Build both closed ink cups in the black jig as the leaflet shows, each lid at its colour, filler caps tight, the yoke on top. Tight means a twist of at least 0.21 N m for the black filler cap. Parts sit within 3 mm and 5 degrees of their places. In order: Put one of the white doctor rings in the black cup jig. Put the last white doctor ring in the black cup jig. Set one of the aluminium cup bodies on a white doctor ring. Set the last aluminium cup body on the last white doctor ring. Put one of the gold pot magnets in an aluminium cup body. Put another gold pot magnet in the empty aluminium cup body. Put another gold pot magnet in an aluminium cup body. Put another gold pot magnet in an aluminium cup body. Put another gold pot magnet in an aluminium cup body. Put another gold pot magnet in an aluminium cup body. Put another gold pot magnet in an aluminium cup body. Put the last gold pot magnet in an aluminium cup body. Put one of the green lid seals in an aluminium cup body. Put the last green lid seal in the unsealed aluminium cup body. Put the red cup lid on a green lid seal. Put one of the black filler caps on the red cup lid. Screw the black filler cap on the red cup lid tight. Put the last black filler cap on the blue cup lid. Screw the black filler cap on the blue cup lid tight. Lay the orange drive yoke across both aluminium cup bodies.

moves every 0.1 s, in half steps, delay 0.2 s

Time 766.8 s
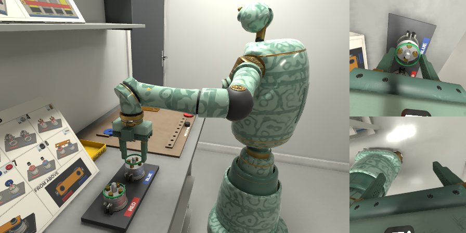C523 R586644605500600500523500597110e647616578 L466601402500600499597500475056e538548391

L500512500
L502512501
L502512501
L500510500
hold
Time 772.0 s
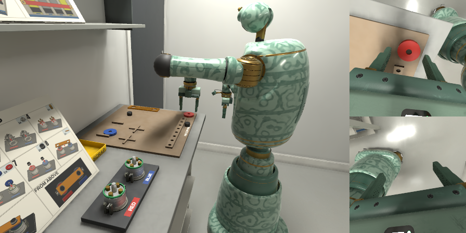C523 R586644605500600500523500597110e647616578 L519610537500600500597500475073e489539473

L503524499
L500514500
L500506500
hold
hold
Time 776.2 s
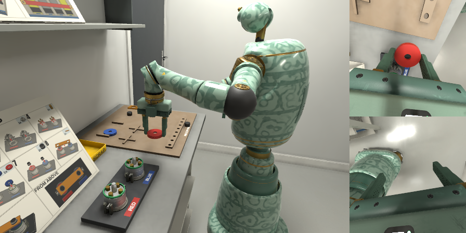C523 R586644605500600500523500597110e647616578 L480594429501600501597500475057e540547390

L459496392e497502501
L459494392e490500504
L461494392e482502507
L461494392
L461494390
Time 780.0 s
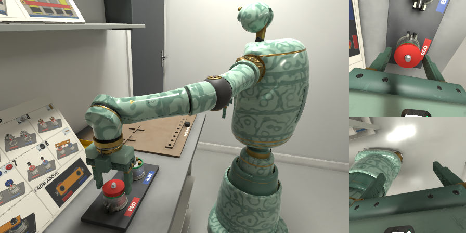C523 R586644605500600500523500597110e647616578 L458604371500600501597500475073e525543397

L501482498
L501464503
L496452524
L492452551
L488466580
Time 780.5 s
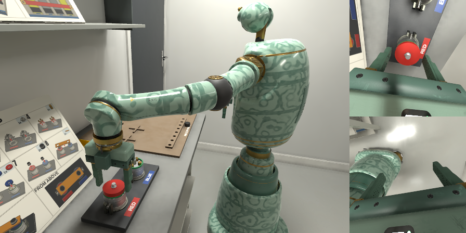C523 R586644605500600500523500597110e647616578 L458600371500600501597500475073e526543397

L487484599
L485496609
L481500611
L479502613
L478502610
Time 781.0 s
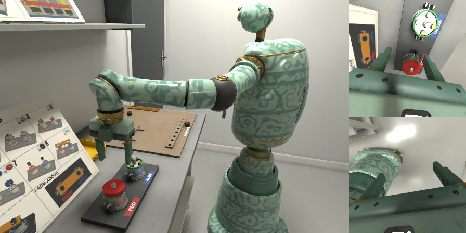C523 R586644605500600500523500597110e647616578 L455593391500600500597500475073e527543396

L477502612
L475500611
L471500609500500500500e450482536
L468500606e448476541
L467500605
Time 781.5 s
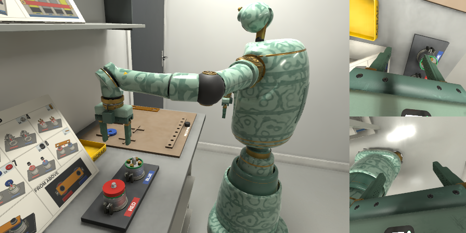C523 R586644605500600500523500597110e647616578 L449594419500600500597500475073e519541401

L465500604
L463500604
L461500603
L457502601
L456508599
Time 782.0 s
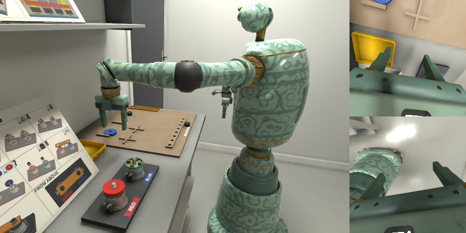C523 R586644605500600500523500597110e647616578 L440594447501600500597499475073e505535415

L459524593
L462540586e463512588
L473554560e473520569
L483560534
L494552510
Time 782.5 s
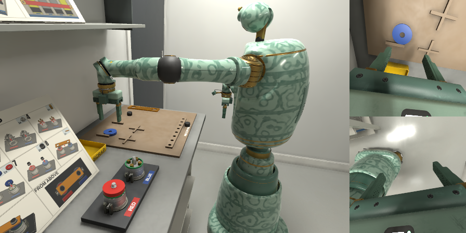C523 R586644605500600500523500597110e647616578 L429599472501600500597499475073e493536438

L497536501
L501516498499500502500
hold
hold
L499514502
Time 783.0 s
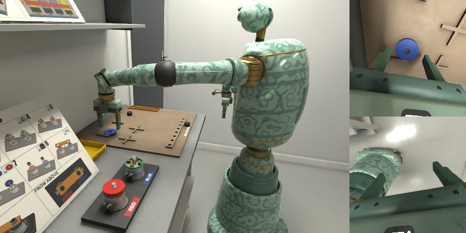C523 R586644605500600500523500597110e647616578 L427610477501600500597499475073e490541444

L497530503
L498532504
L499524502
L500514500
hold
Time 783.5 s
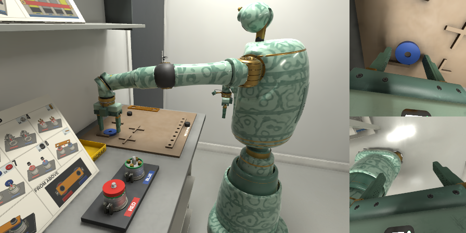C523 R586644605500600500523500597110e647616578 L427615477501600500597499475073e490544446

hold
hold
L500500500500500500460
L500500500500500500460
L502500501500500500460
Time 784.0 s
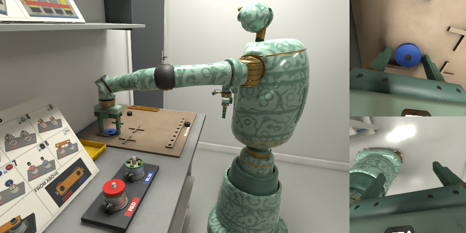C523 R586644605500600500523500597110e647616578 L427617477500600500597500475073e490545446

L503498499500500500490
L501498498500500500490
L500498500500500500490
hold
hold
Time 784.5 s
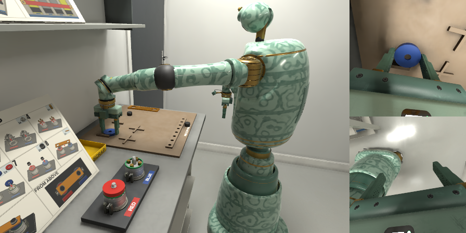C523 R586644605500600500523500597110e647616578 L427617477501600500597499475057e490545446

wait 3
L501482498
L503462497
L509440484
L519430465500500500500e515458450
L532434440
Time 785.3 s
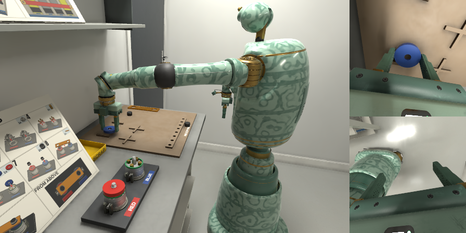C523 R586644605500600500523500597110e647616578 L427612477500600500597500475057e490543445

L544444421
L552460407
L554472401
L556482398
L556486398
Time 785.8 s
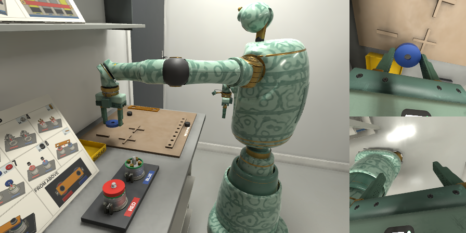C523 R586644605500600500523500597110e647616578 L437598459499600500597501475057e498535425

L556490398
L554490397
L554490397
L554490397
L556490398
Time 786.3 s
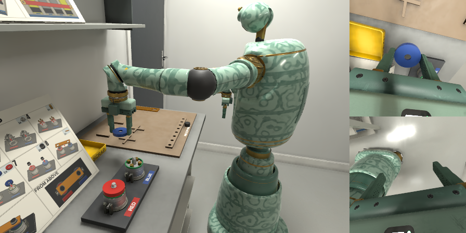C523 R586644605500600500523500597110e647616578 L450594433499600500597501475057e515539404

L555490400
L550496406e562532472
L544504416
L530516445
L516524472
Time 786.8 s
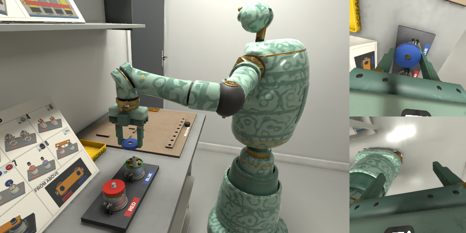C523 R586644605500600500523500597110e647616578 L463592408499600500597501475057e533546393

L506524492
L502516496
hold
hold
hold
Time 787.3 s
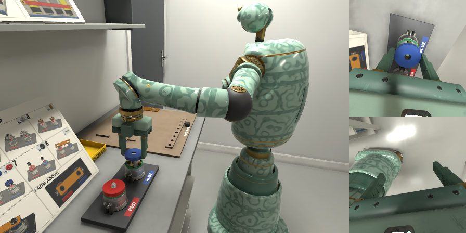C523 R586644605500600500523500597110e648616578 L466597402500600499597500475057e538549391

hold
L500500500
L500502500
L500504500
L500508500
L502514501
L502516501
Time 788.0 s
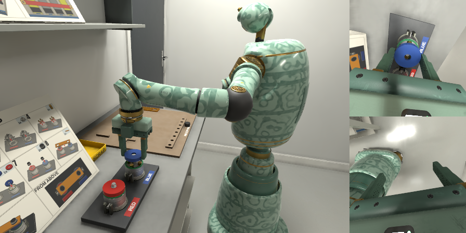C523 R586644605500600500523500597110e648616578 L466598402500600499597500475057e538549391

L502516501
L500516500
L500514500
L500510500
L500506500
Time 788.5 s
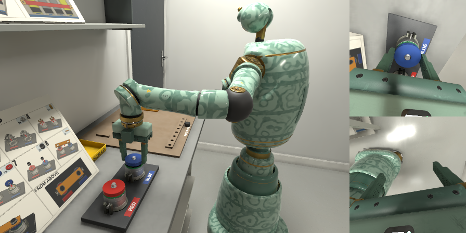C523 R586644605500600500523500597110e648616578 L466602402500600499597500475057e538549391

hold
hold
L500502500500500500516
hold
hold
hold
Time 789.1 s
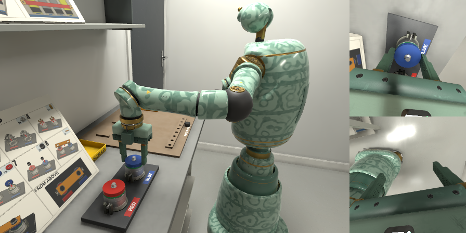C523 R586644605500600500523500597110e647616578 L466603402500600499597500475065e538549391

hold
hold
L502482501
L503462503
L504450526500490500500
L504450554500478500471
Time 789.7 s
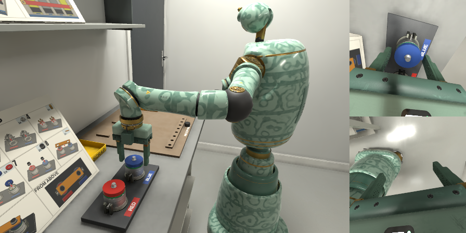C523 R586644605500600500523500597110e648616578 L466604402500600499597500475073e538549391

L506466585500468500500e481494509
L508484605500462500500
L511494613501460498500
L517498615501460498500
L521500615501460498500
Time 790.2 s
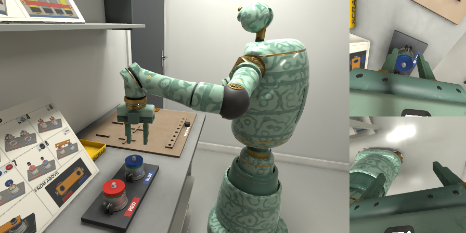C523 R586643605500600500523500597110e647616578 L467593418499600499600501496044e535547392

L526500613502460501500
L533500613502460501500
L538500611503460499500
L546500608501460498500
L551500606501460498500
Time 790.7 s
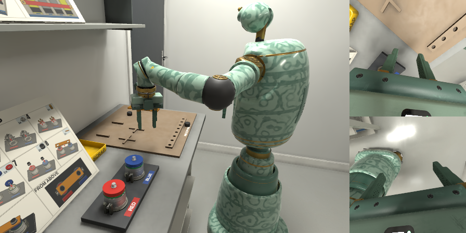C523 R586644605500600500523500597110e647616578 L473593447499600499595501531044e526542397

L557500602501460498500e450482537
L563500598503460499500e450474542
L572498593502460501500e454476548
L578500587500460500500e450476551
L582502582501460498500
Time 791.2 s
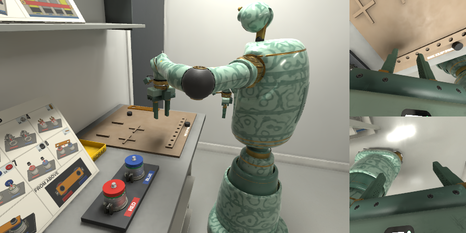C523 R586644605500600500523500597110e647616578 L486593474500600499578501563044e513538406

L583506581503460499500
L583520576503462499500
L577536569501462498500
L559552551501466498500
L536560533503470499500
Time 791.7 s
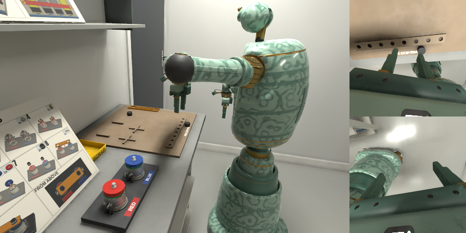C523 R586644605500600500523500597110e647616578 L507595495499600500551501586044e500531424

L518554514503480499500
L507538505503490499500
L502520501
hold
L502500501500500500500
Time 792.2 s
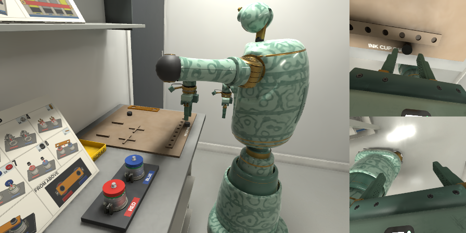C523 R586644605500600500523500597110e647616578 L516608503500600500531500595044e493535436

hold
L500500500
hold
hold
L499516497
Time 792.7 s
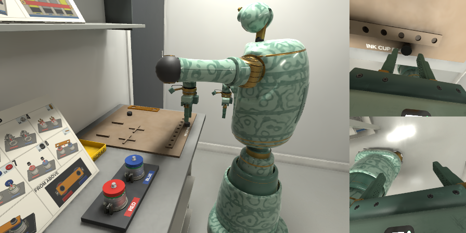C523 R586644605500600500523500597110e647616578 L516609503500600500531500595044e493536436

L498532495
L498536495
L499528497
L501516498
L500508500
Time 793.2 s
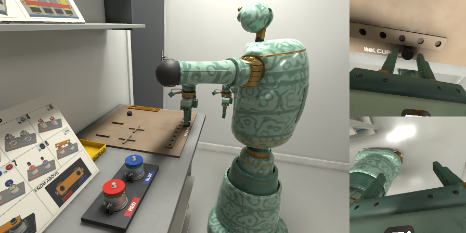C523 R586644605500600500523500597110e647616578 L515614502500600500531500595044e493539436

hold
hold
L502498501500500500460
L502498501500500500460
L501498498500500500473
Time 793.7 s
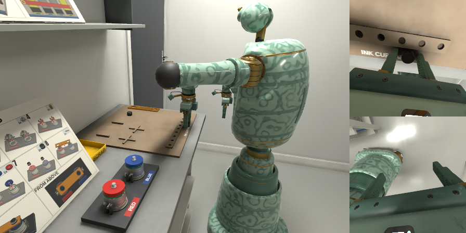C523 R586644605500600500523500597110e647616578 L515616502500600500531500595044e493541436

hold
L500500500
hold
hold
hold
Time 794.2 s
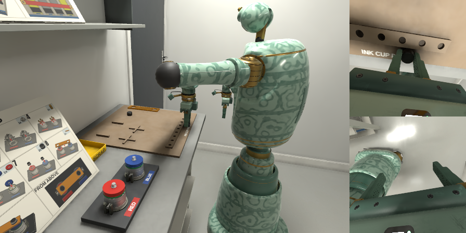C523 R586644605500600500523500597110e647616578 L515616502500600500531500595027e493541436

L501482498
L499462497500498500500
L488442488500492500500
L473432478500486500500
L450436459500482500500
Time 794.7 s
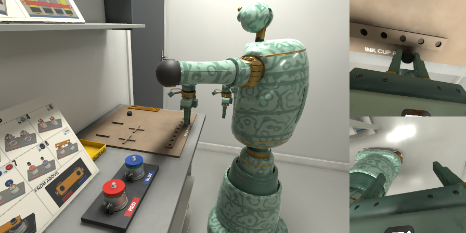C523 R586644605500600500523500597110e647616578 L515611502500600500530500595027e493538435

L432448445500480500500
L419464434498478499500
L415478429497478501500
L414488427497478501500
L414492425499480502500
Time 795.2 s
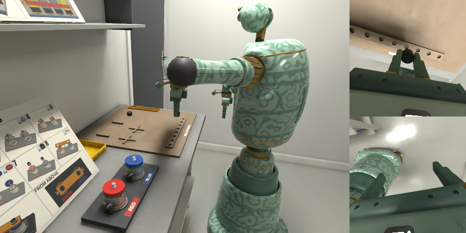C523 R586644605500600500523500597110e647616578 L499598489500600501513499599027e503534418

L418494422499480502500
L422494417500478500500
L426494413497478501500
L430494408497478501500
L436496404497480501500
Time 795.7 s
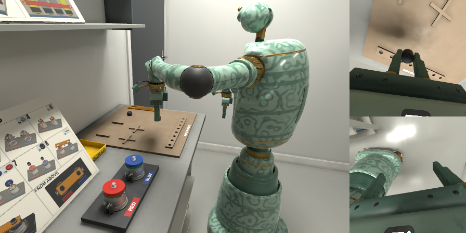C523 R586644605500600500523500597110e647616578 L478596469501600501495499600027e513538406

L442494400499480502500
L450494397499478502500
L456494393497478501500
L464496389497478501500
L469496389498480499500
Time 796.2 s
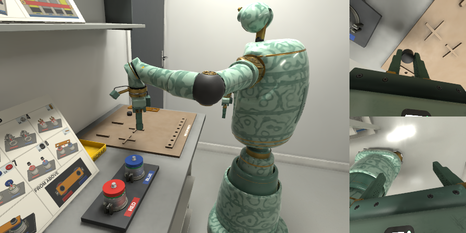C523 R586644605500600500523500597110e647616578 L463594444500600501476499597027e521541400

L476494386498480499500
L483494386497478501500
L488494384497478501500
L492494384497480501500
Re500498500 L499494384497480501500e512510492
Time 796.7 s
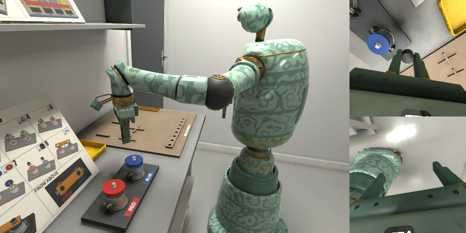C523 R586644605500600500523500597110e647616578 L457593416500600501458499591027e526543396

L503494384497478501500e509510495
L505494385500478500500e503504499
L509496385498478499500
L509500395497480501500
L508506410496484500500
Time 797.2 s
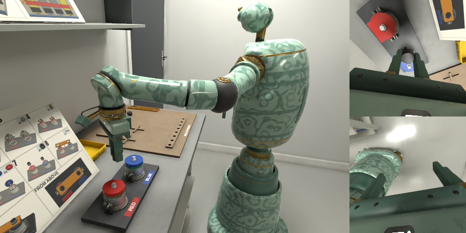C523 R586644605500600500523500597110e648616578 L457591387500600502442498582027e528544395

L503518441496488500500
L502526468498492499500
L501522487
L502514496
hold
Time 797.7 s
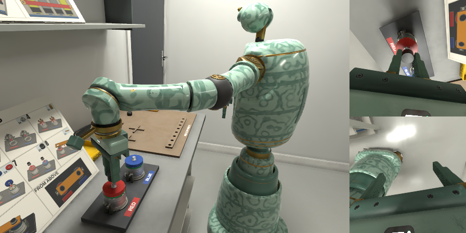C523 R586644605500600500523500597110e648616578 L458595371500600501433499575027e525543397

hold
hold
L501500498497500501500
L501502498
L501504498
L502506501
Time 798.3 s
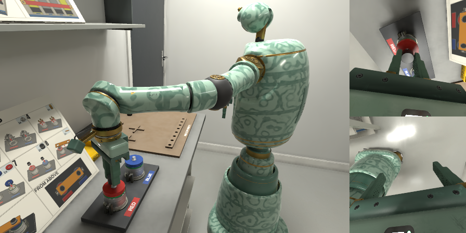C523 R586644605500600500523500597110e648616578 L458596370500600500433500575027e526543397

L502508501
L501510498
L500508500
L500506500
hold
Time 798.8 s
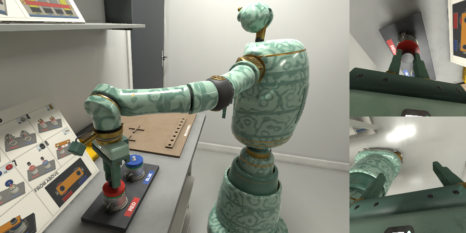C523 R586644605500600500523500597110e648616578 L458598370500600500433500575027e526543397

hold
L500502500498542499500
L502502501498584499500
L503502499498604499500
L503502499499606497500
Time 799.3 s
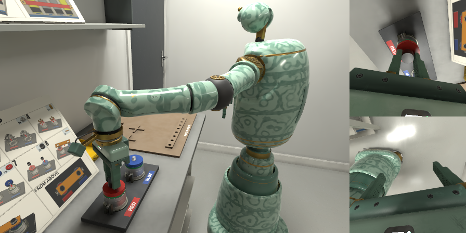C523 R586644605500600500523500597110e648616578 L458599370499600500441500581027e526543397

L503502499499604497500
L501502498498606499500
L501502498500606500500
L501502498498606499500
L501502498498606499500
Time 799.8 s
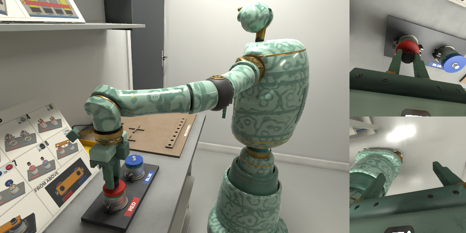C523 R586644605500600500523500597110e648616578 L458599370500600500530500596027e526543397

L501502498498606499500
L501502498500606500500
L501502498500606500500
L501502498500606500500
L501502498499606502500
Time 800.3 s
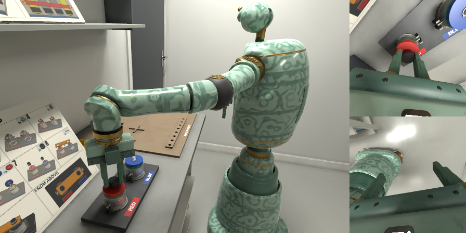C523 R586644605500600500523500597110e648616578 L458599371500600500595500532027e526543397

L501502498499606502500e504504500
Re497500497 L499502497500606500500
L499502497500606500500
L499502497500606500500e502504501
Re500500500 L499502497500606500500
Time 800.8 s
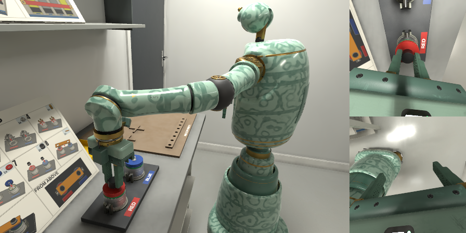C523 R586644605500600500523500597110e648616578 L458599370500600500582500442027e526543397

Re500498496 L498502499500598500500e500506500
L498502499500564500500
hold
hold
hold
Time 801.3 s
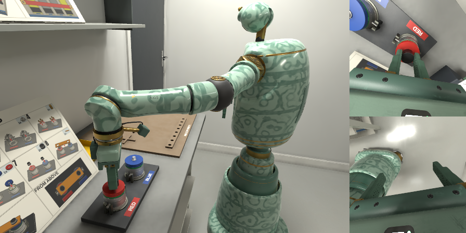C523 R586643605500600500523500597110e647616578 L458599370500600499513499401027e526544397

L500502500500500500512
hold
hold
hold
L501498498499492502500
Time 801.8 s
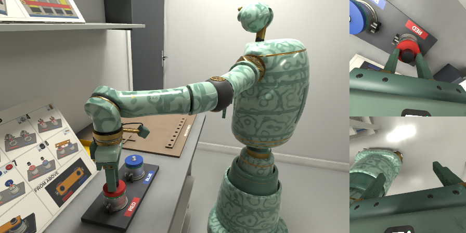C523 R586644605500600500523500597110e647616578 L458599370500600499511499401039e526544397

L501498498499454502500
L502498501500412500500
L502498501500388500500
L500496500500384500500
L500496500499384502500
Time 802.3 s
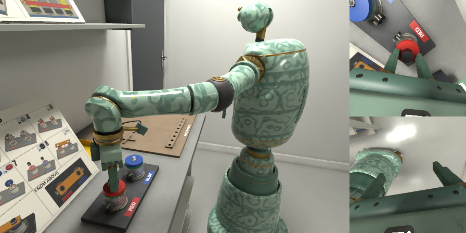C523 R586644605500600500523500597110e647616578 L458599370500600499541499409039e526544396

L502498501499384502500
L502498501500384500500
L500498500500384500500
L500498500500384500500
L500500500500384500500
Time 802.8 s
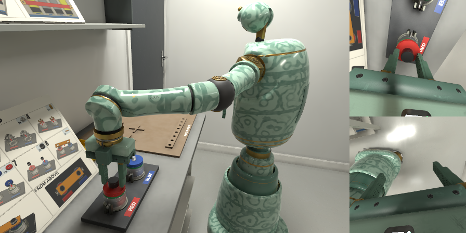C523 R586644605500600500523500597110e647616578 L458598370500600499599500489039e527543396

L500500500500386500500
L500498500499384502500
L500498500499384502500
L502500501500384500500
L500500500500384500500e497504503
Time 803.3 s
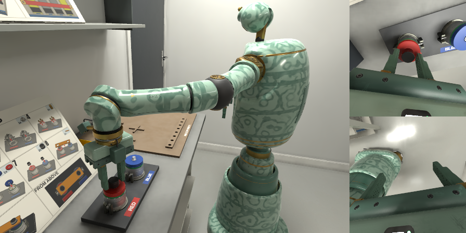C523 R586644605500600500523500597110e647616578 L458598370500600499560501580039e526543396

Re500500500 L500500500500384500500
L500498500499384502500
L500498500499384502500e502502501
Re500500500 L503500499499384502500
L499498502502384501500
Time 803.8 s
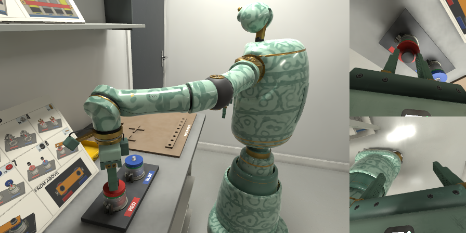C523 R586643605500600500523500597110e647616578 L458598370500600499461501592039e526542397

L500498500502384501500
L501500498500384500500e500504500
Re500500500 L500500500499384502500
L500498500499386502500e502504501
Re498498495 L502498501500384500500
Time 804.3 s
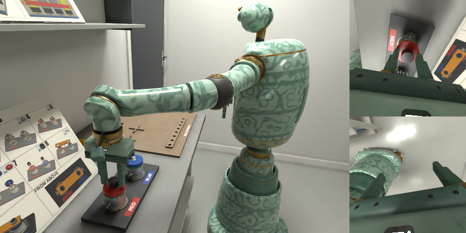C523 R586644605500600500523500597110e648616578 L458599370500600500401500512039e526542397

L502500501500392500500
L499498502500430500500
hold
L500498500500496500500
hold
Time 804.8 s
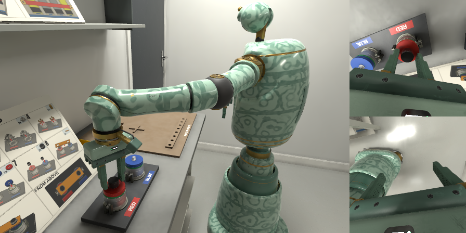C523 R586644605500600500523500597110e647616578 L458599370500600500430500429039e526542397

hold
L504500500499500502461
L506502500500508500500
L504502500500546500500
L502502501501588498500
